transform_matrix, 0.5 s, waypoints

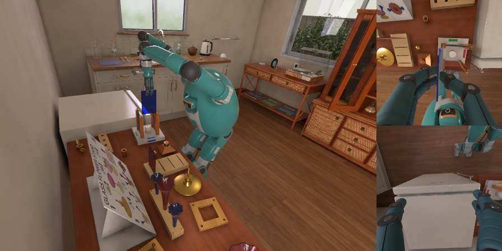R 324 -414 330, 0 0 -100, 0 100 0, 126, tips 0 -75 146, 12 74 147, -12 74 147. L 459 40 325, 0 10 -100, -10 -99 -10, 0, tips 0 6 145, 12 -8 146, -12 -7 146. Base. Camera 818 1031 737, -47 -72 -51, -86 51 8
right matrix: -1.000 0.001 0.003 0.324 0.001 1.000 0.002 -0.414 -0.003 0.002 -1.000 0.330; gripper: 0.126; thumb: 0.000 -0.075 0.146; index: 0.012 0.074 0.147; middle: -0.012 0.074 0.147
left matrix: 0.995 -0.097 0.005 0.459 -0.097 -0.990 0.099 0.040 -0.005 -0.099 -0.995 0.325; gripper: 0.000; thumb: 0.000 0.006 0.145; index: 0.012 -0.008 0.146; middle: -0.012 -0.007 0.146
base: 0.000 0.000 0.000

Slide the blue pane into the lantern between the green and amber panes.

right matrix: -1.000 0.000 0.003 0.324 0.000 1.000 0.002 -0.414 -0.003 0.002 -1.000 0.330
left matrix: 0.995 -0.104 0.004 0.461 -0.104 -0.989 0.107 0.039 -0.008 -0.107 -0.994 0.219; thumb: 0.000 -0.019 0.129; index: 0.012 0.014 0.135; middle: -0.012 0.015 0.134
